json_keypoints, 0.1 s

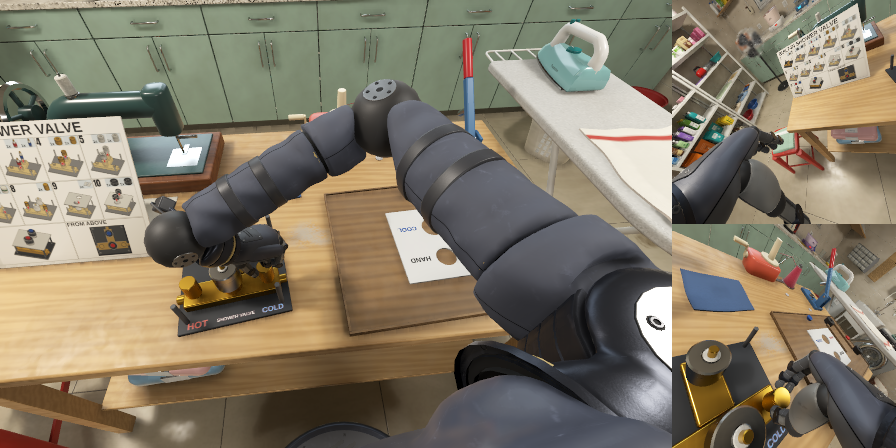R 470 -80 80, 0 0 -100, 27 -96 0, 23, tips 14 26 124, 24 63 125, 5 65 125, -10 43 56, -22 42 51. L 291 466 314, 0 0 -100, -98 -18 0, 96, tips 15 12 123, 21 -106 124, 4 -106 125, -13 -107 122, -28 -104 102. Base. Head -30 50. Camera 117 -39 593, 56 -32 -77, -50 -87 0
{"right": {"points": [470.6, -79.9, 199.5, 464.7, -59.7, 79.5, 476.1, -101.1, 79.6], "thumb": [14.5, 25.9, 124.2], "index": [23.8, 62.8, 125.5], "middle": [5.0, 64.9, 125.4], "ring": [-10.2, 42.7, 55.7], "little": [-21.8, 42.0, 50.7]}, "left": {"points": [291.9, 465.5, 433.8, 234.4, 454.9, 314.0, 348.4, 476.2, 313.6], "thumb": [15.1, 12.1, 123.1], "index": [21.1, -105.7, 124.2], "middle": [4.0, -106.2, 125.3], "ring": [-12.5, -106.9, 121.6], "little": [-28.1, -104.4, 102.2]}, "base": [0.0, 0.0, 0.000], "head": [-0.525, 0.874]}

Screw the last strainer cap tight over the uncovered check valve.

{"right": {"points": [470.1, -78.9, 201.0, 459.3, -58.9, 80.9, 480.6, -100.0, 81.1], "thumb": [13.9, 23.4, 123.7], "index": [24.8, 64.3, 125.0], "middle": [5.0, 67.4, 124.9], "ring": [-10.2, 41.5, 56.4], "little": [-21.6, 41.9, 50.8]}, "left": {"points": [291.7, 465.8, 433.7, 234.2, 455.1, 313.9, 348.2, 476.4, 313.4], "thumb": [15.0, 12.0, 123.1]}}
